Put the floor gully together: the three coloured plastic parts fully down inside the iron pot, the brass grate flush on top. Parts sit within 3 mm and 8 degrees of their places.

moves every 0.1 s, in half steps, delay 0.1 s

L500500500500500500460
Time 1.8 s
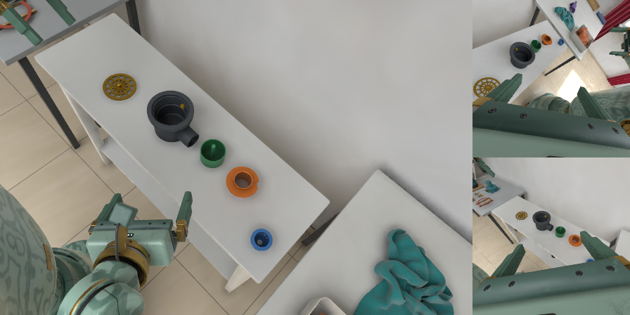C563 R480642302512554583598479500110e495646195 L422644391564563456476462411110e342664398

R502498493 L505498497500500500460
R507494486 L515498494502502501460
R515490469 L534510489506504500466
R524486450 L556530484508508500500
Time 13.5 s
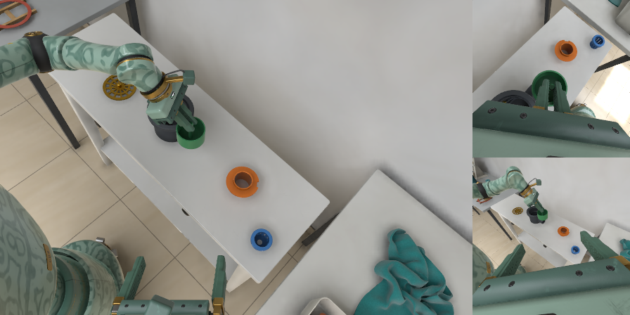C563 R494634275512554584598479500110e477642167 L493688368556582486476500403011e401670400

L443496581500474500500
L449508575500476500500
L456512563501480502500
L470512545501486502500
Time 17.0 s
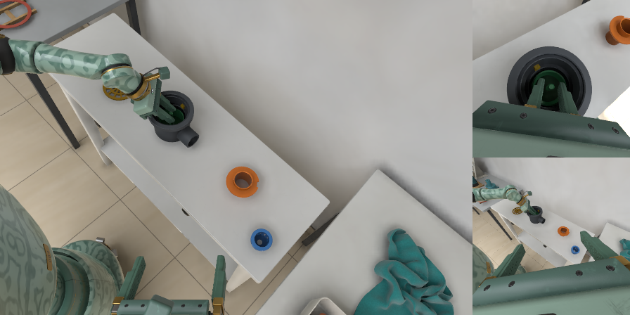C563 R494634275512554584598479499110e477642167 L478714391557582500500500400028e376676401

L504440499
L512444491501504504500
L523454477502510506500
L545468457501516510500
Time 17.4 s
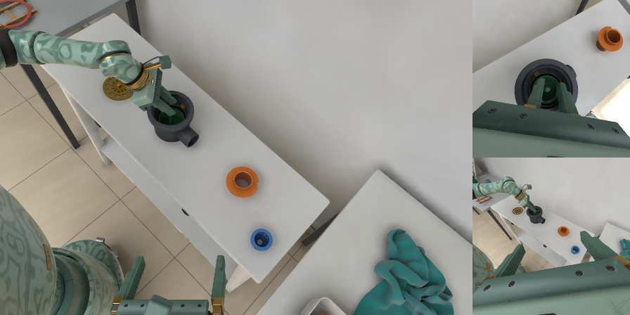C563 R494634275512554584598479499110e477642167 L480703389556583499498500400028e379672404

L563478440499520513540
L575488431502522514540
L578496428504522514540
L577502429504522514533e607476468
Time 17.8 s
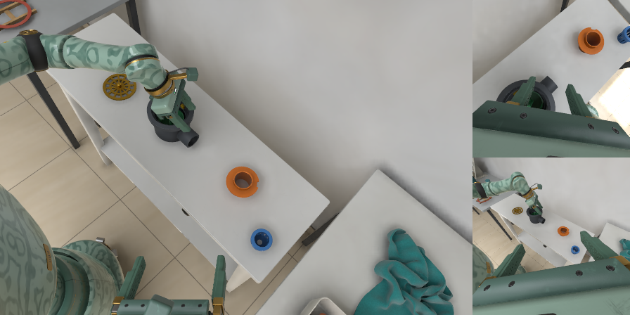C563 R494634275512554583598479499110e477642167 L494700376547588492483500401070e398671401

L576508427504522514500e603462467
L575514429503522512500
L575518431503522512500
L575526431504522514500
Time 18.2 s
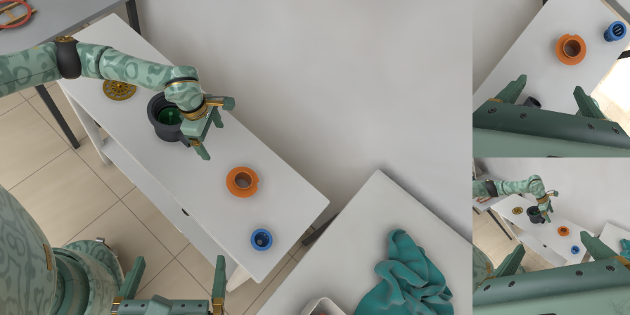C563 R494634275512554583598479499110e477642167 L510702361536593488467500406094e420665393

L571532432505522511500
L563536438506522509500e576474418
L553536449506518509500
L537528468503512505500
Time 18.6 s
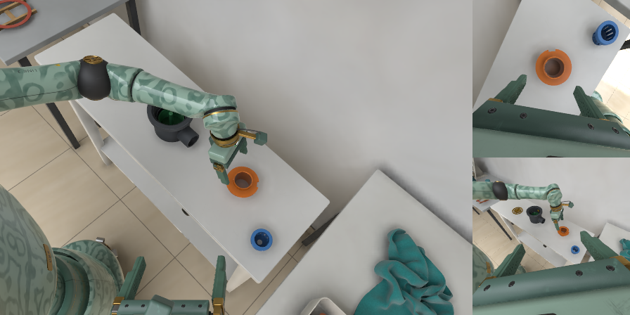C563 R494634275512554583598479499110e477642167 L525709347525596487452500412094e439660375

L522522480502506501500
L508512492500502500500
hold
hold
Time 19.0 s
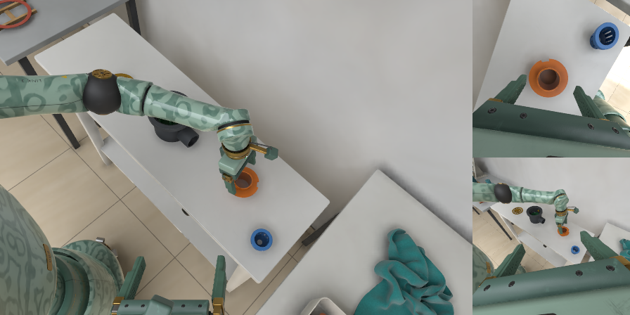C563 R494634275512554584598479499110e477642167 L529713343522597486448500414094e446657365

L504510501
L508518500
L508524500
L506526500
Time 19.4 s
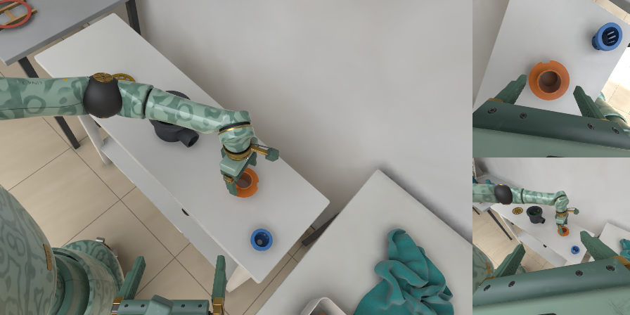C563 R494634275512554584598479499110e477642167 L530715343522597486448500414094e446658363

L502524499
L500518500
hold
L500502500
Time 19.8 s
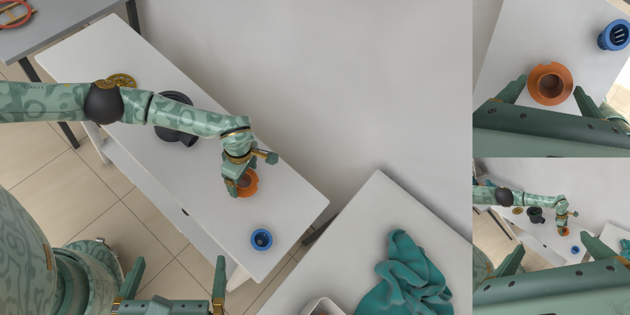C563 R494634275512554584598479499110e477642167 L531720344522597486448500414094e447659359

hold
L499498498502502499460
L500498500502502499460
L498498501500500500460
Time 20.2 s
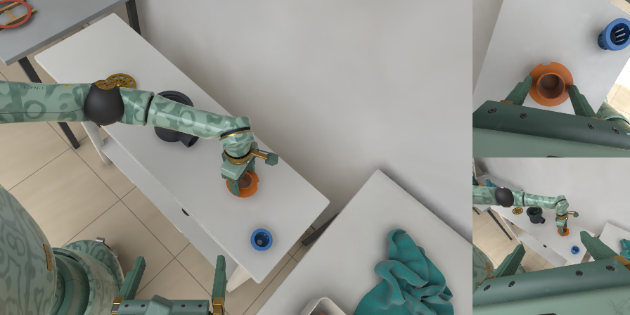C563 R494634275512554584598479499110e477642167 L531720343522597487448500415058e447659359

L498498501500498500490
L500498500500500500490
L500498500500500500490
hold
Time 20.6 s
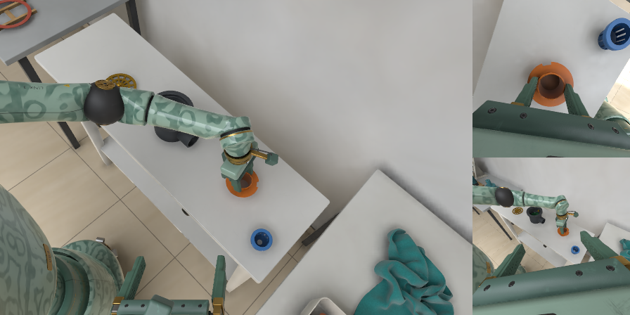C563 R494634275512554584598479499110e477642167 L531720344522597487448500415053e447659359

hold
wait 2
L498488501
L496474501500498500500
L485458512500488500500
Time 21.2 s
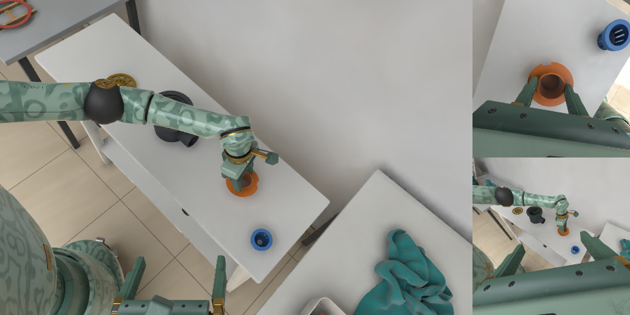C563 R494634275512554584598479499110e477642167 L531719344522597487448500414053e447659360

L470446526500478500500
L451438544500470500500
L437436553498464501500
L431438561498462501500
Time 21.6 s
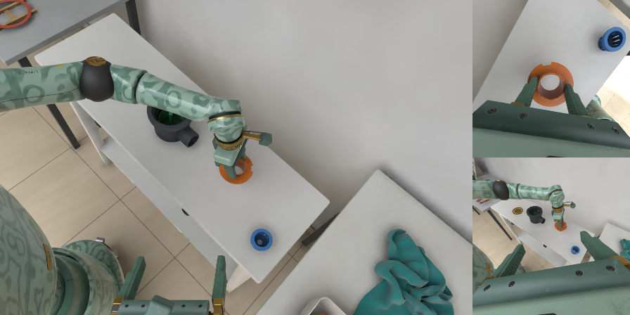C563 R494634275512554584598479500110e477642167 L523707350525597492464501407053e442657373

L428442564499462502500
L424448565499462502500e439472574
L422454568501462502500
L421460568501462502500
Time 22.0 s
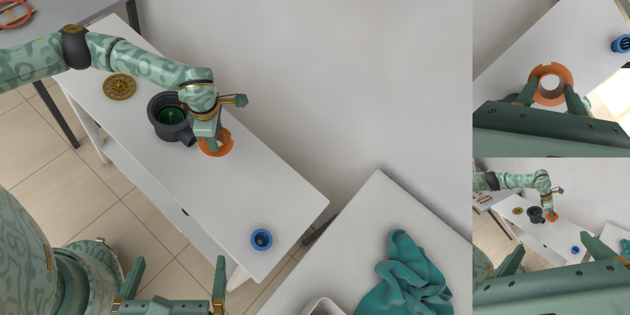C563 R494634275512554584598479500110e477642167 L508695364526596498492500400053e429653390

L419466571501462502500
L418478573499460502500
L418488573498462501500
L422500568500464500500
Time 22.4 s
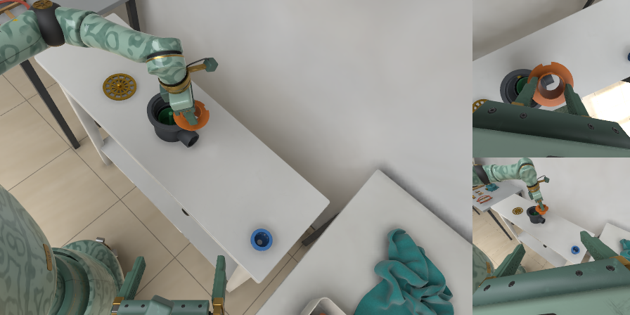C563 R494634275512554584598479500110e477642167 L491690379526597505520500402053e414649403

L433510559501468502500
L453514541501478502500
L471512524501486502500
L487506512
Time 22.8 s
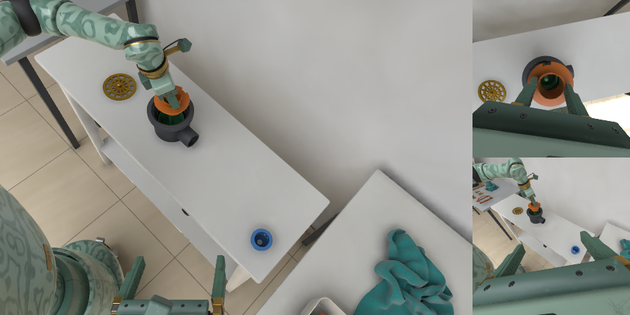C563 R494634275512554584598479499110e477642167 L479692390524597510539500408053e399649408

hold
hold
hold
L498510501
L498522501
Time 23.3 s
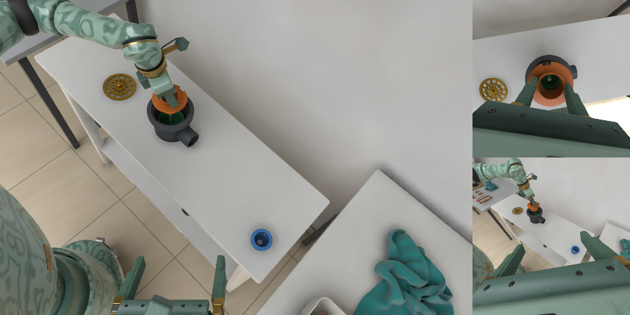C563 R494634275512554584598479499110e477642167 L478692391523597511540500409053e398649409

L498538501
L500550500
L498554501
L498552499
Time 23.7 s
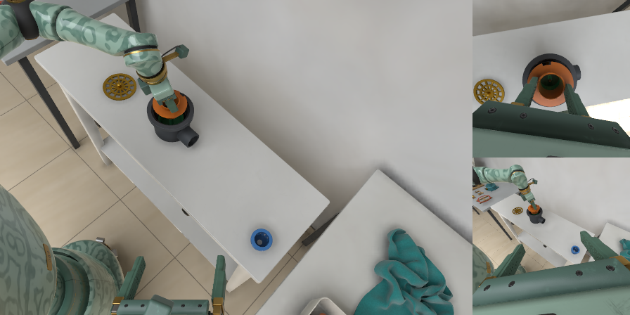C563 R494634275512554584598479499110e477642167 L478700391523597511540500408053e397653408

L498546499
L500538500
L500528500
L498522499
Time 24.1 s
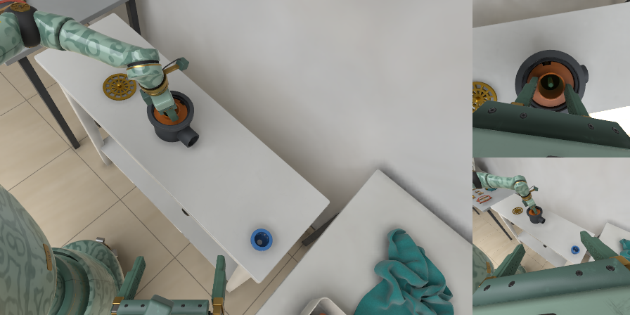C563 R494634275512554584598479499110e477642167 L478710391523597511540500408053e396657407

L498514499
L498510501
hold
hold
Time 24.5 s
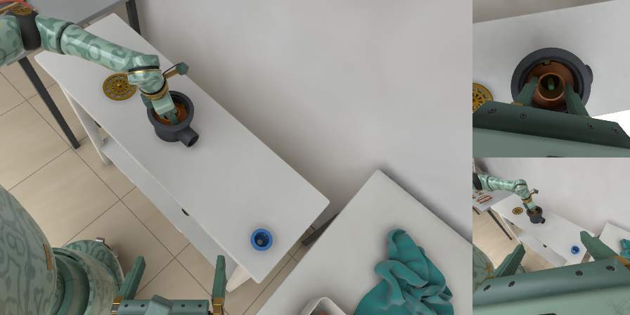C563 R494634275512554584598479499110e477642167 L478714391523597511540500409053e396659407

L499500498500500500510
L499500498500500500505
hold
L500500500
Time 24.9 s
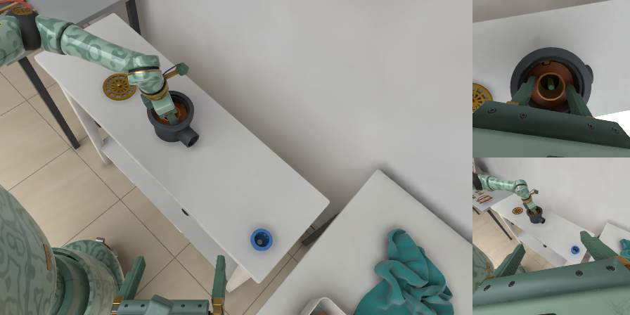C563 R494634275512554584598479499110e477642167 L478714391523597511540500409058e396659407

hold
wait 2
L500486500
L500472500
L499456498499500498500
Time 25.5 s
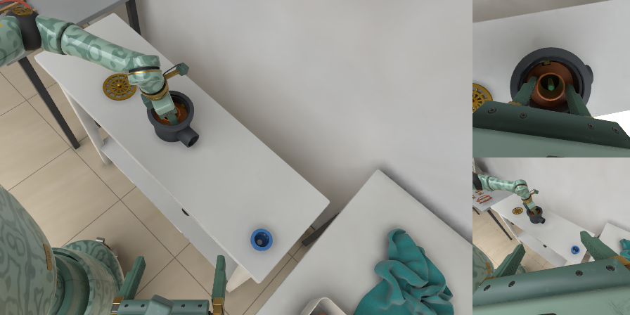C563 R494634275512554584598479499110e477642167 L478713391523597511540500408058e396659407

L502446493499502498500
L517450477501506498500
L533460458503510495524
L547476436502514493500
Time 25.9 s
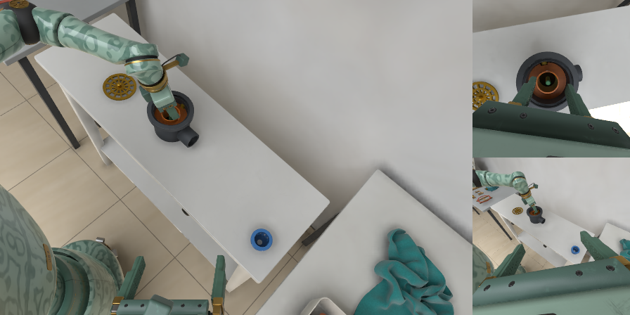C563 R494634275512554584598479499110e477642167 L479703389525596510538500408058e398655408

L558488421502516491500
L562494414504516491500
L562500414504516491500e570494467
L562506414501516489500e566484468
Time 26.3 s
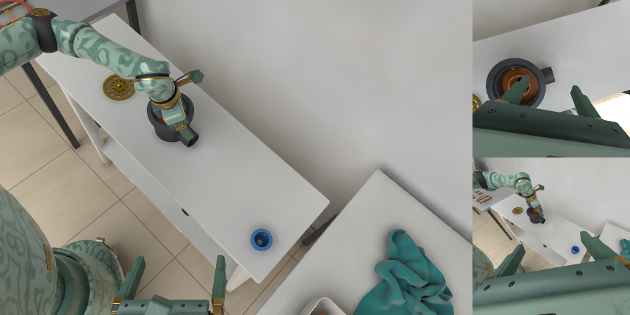C563 R494634275512554583598479499110e477642167 L491700373531595509528500404082e410656402

L562508414501516489500e565484465
L560510414501518489500e563494457
L560512414501518489500e560494453
L560516414499516490500e557502448
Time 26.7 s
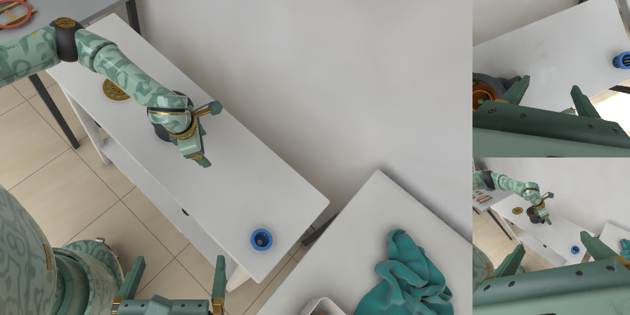C563 R494634275512554583598479499110e477642167 L504702355539592507516501401082e425653394

L560516414499516490500e556502444
L560518414499518490500e553502441
L563518416501518487500e547508436
L561522416499516488500e542516429
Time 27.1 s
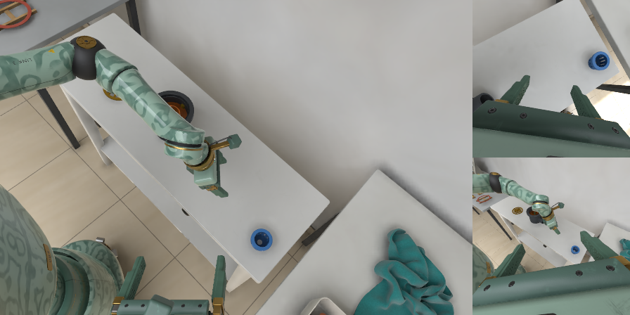C563 R494634275512554583598479499110e477642167 L517706336545589502504500400082e437653382

L558524415499516490500e541508427
L559524417499516490500e538508422
L559526418499518488500
L553524424497516488500
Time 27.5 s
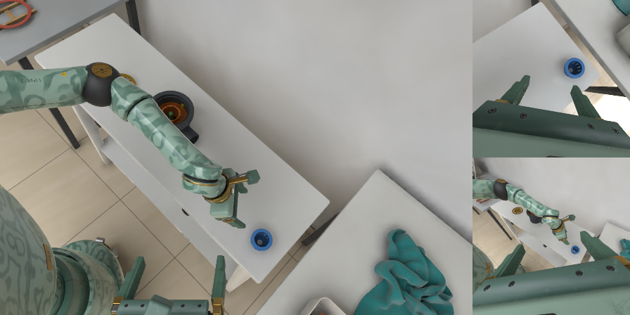C563 R494634275512554583598479499110e477642167 L530711318551586496492501400082e446655365

L545524435497512490500
L534518454498508492500
L520512472499506496500
L508506490
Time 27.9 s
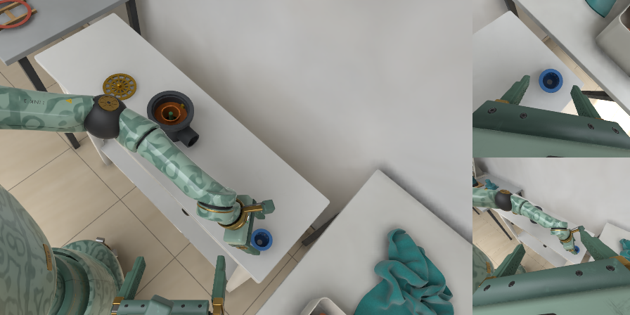C563 R494634275512554583598479499110e477642167 L540716304556583490482500402082e450659349

hold
hold
hold
L507508502
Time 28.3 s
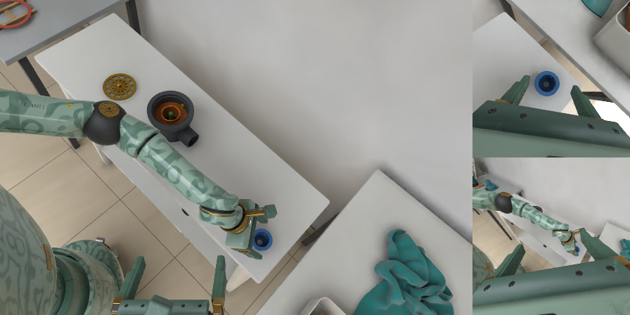C563 R494634275512554584598479499110e477642167 L541717303556582489481500402082e450659347

L512518505
L510526506
L508528506
L505526503
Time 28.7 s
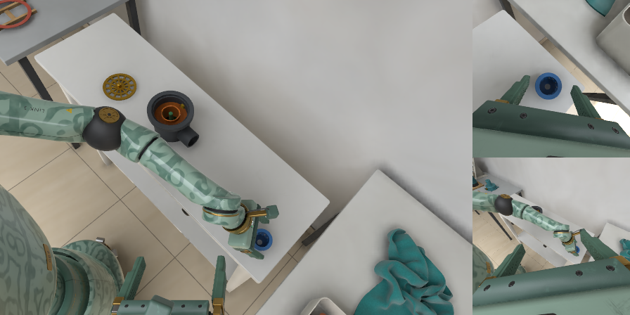C563 R494634275512554584598479499110e477642167 L543720304556582489481500402082e450661344

L500520500
L500510500
hold
hold
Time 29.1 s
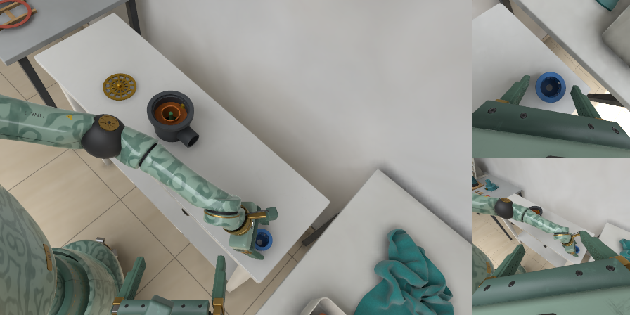C563 R494634275512554584598479499110e477642167 L544725304556582489481500402082e450663341

L498498501500500500460
L498498501500500500460
L498498501500500500460
L500498500500500500460
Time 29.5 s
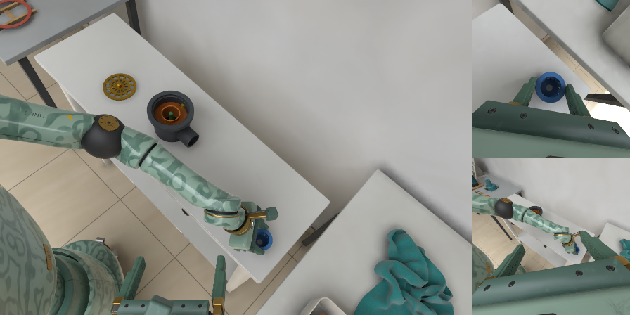C563 R494634275512554584598479499110e477642167 L544724304556582489481500402057e450663341

L500498500499500498490
L499498498499500498490
L498500501500500500490
hold
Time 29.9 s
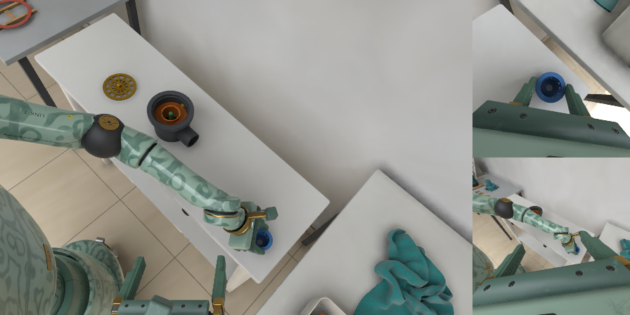C563 R494634275512554584598479499110e477642167 L544724304556582489481500402056e450663341

hold
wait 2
L500486500
L497474503
L486460518
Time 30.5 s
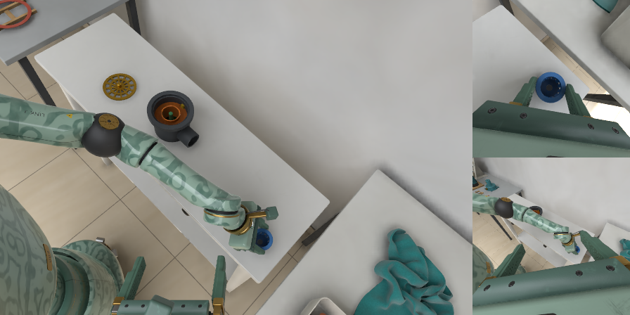C563 R494634275512554584598479499110e477642167 L544723304556582489481500402056e450663342

L472450536500498500500
L457446557500496500500
L446450570501494502500
L440454580499494502500
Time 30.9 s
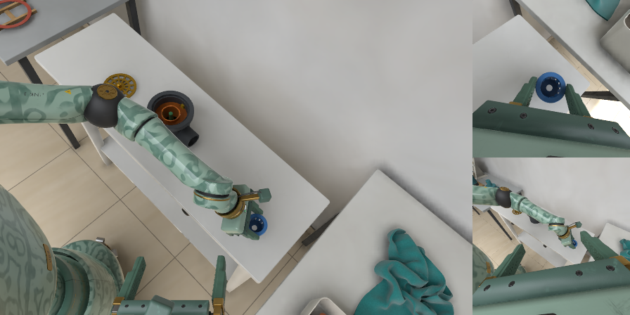C563 R494634275512554584598479499110e477642167 L537713313557581491483500401056e448659357

L437460583499494502500
L437462583500494500500
L435466583501494502500
L435470585501494502500
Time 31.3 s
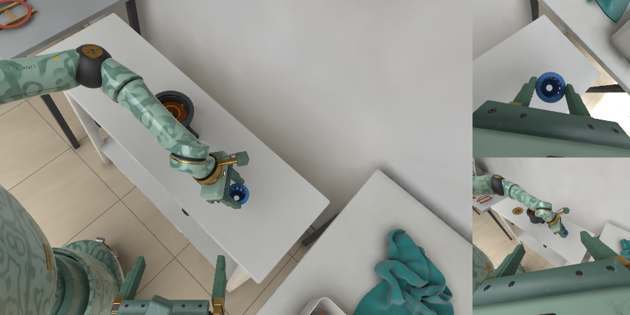C563 R494634275512554584598479500110e477642167 L524704330558581493488500401056e439654379

L436472587
L434476587500494500500
L434478587
L434480587501494502500
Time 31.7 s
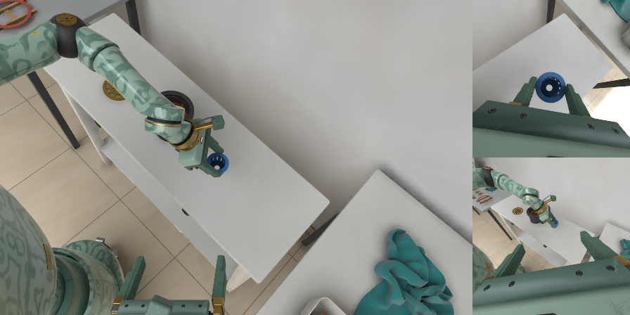C563 R494634275512554584598479500110e477642167 L510699348558581495492500400056e425650395

L434482587499494502500
L432486588500494500500
L432490590500494500500
L432494590501494502500
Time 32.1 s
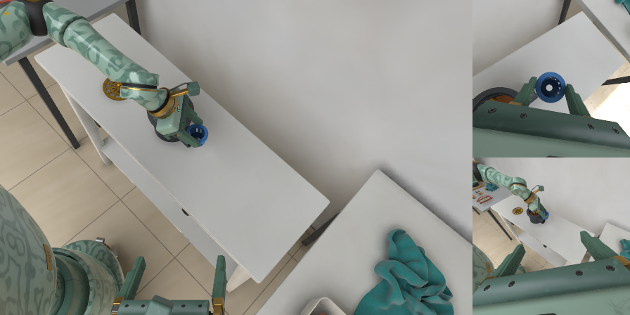C563 R494634275512554584598479500110e477642167 L496695367558581498496500400056e406647407

L434498587501494502500
L438502580500494500500
L446506570
L461508549500498500500
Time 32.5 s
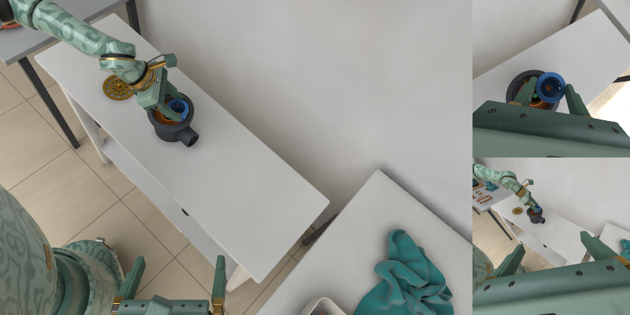C563 R494634275512554584598479500110e477642167 L483695385558582500500500400056e387644412

L477506531500498500500
L489504515
L497500505
L498498501
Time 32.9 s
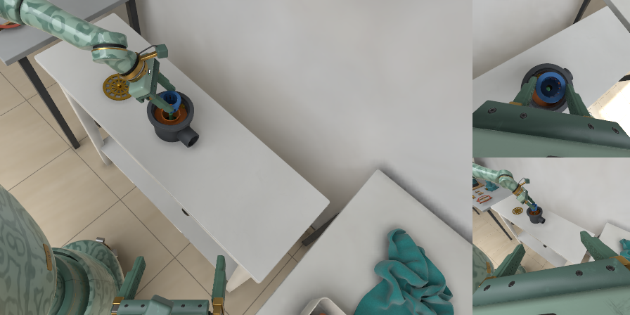C563 R494634275512554584598479499110e477642167 L479696391558582500500500400056e379643413

hold
L500500500
L500508500
L498520499e502502499
L498536499e504506499
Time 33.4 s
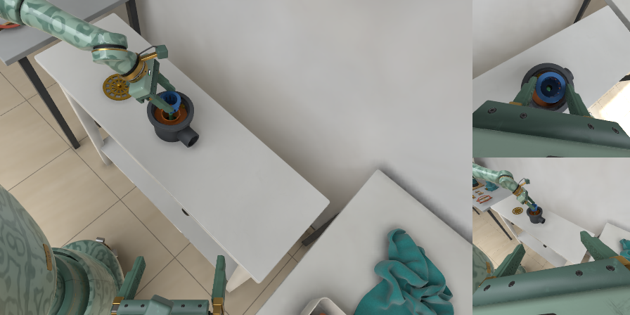C563 R494634275512554584598479499110e477642167 L478698391558582500501500400056e379643413

L498544499e506510498
L498544499
L498536501
L498528501
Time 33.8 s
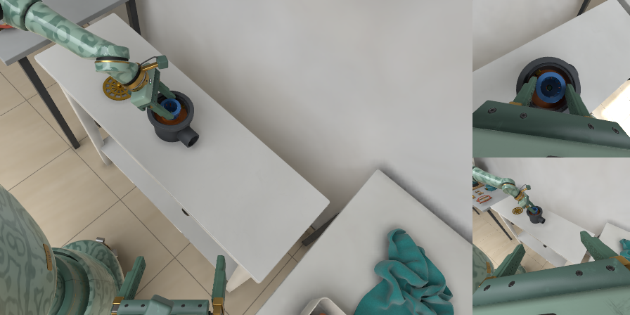C563 R494634275512554584598479499110e477642167 L478707391558582500501500400056e380645412

L498522499
L499516498
L500510500
L500506500
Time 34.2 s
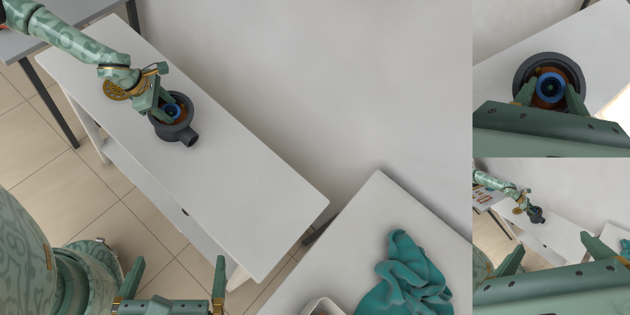C563 R494634275512554584598479499110e477642167 L478711391558582500501500400056e380647412

hold
hold
L498500501500500500510
L498500501500500500506
hold
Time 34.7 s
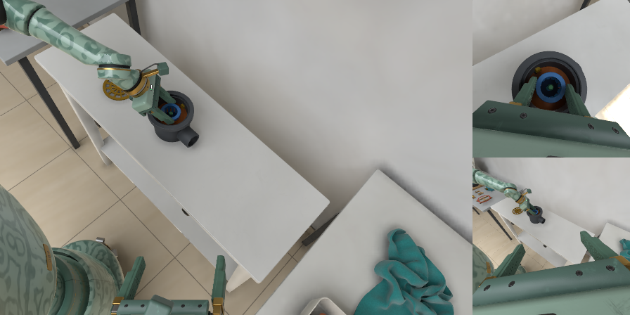C563 R494634275512554584598479499110e477642167 L478712391558582500501500400062e380648412

hold
hold
hold
L500488500
L500474500
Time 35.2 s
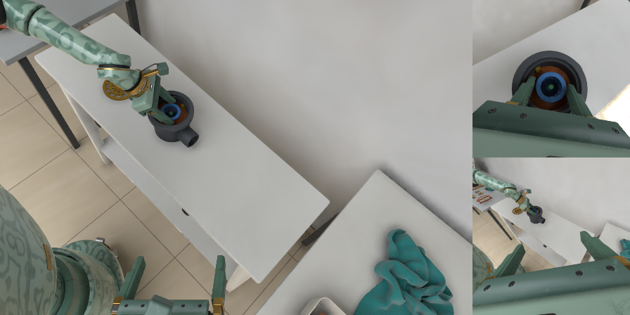C563 R494634275512554584598479499110e477642167 L478712391558582500501500400062e380648412

L496456501500498500500
L491446504500494500500
L474448519500490500500
L453460533501488502474
